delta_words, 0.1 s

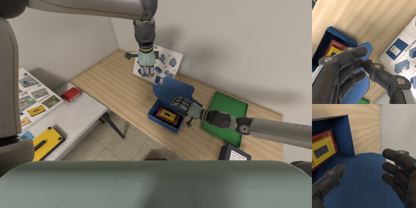R 116 514 325, -76 37 53, -31 -93 21, 59, tips 0 -39 145, 23 37 146, 0 38 146, -23 38 146. L -43 378 455, -1 99 14, 0 -14 99, 0, tips 0 7 144, 23 -4 146, 0 -7 148, -23 -3 146. Base. Head 0 56. Camera 698, 0 83 56, 100 0 0

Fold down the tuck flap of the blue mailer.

R right 0 open 1t500499500i500500500m500500500r500500500 L right 0t500498499i500500500m500504499r500500500 B504533442
